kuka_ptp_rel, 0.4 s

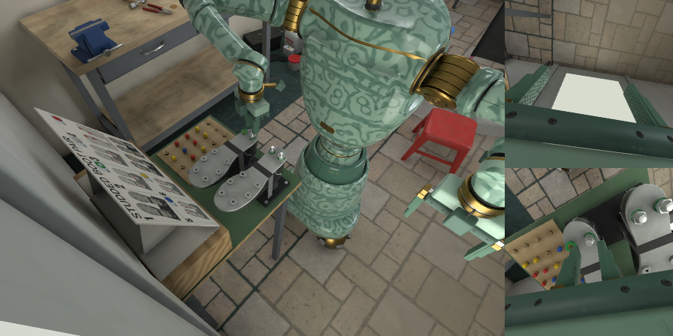R joints 121 35 -109 124 126 -89 122, 396 -121 186, 0 0 -100, 18 98 0, 25. L joints 151 77 -122 111 153 -129 80, 406 412 307, 0 0 -100, 0 100 0, 110. Torso joints 268. Base. Camera 804 332 830, -38 -43 -82, -73 69 -2

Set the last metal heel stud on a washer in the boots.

R: PTP_REL {A1 -7.74, A2 1.77, A3 9.08, A4 0.06, A5 0.92, A6 -9.35, A7 -41.19}
L: PTP_REL {A1 -0.06, A2 0.08, A3 -0.01, A4 0.05, A5 -0.10, A6 0.06, A7 -0.06}
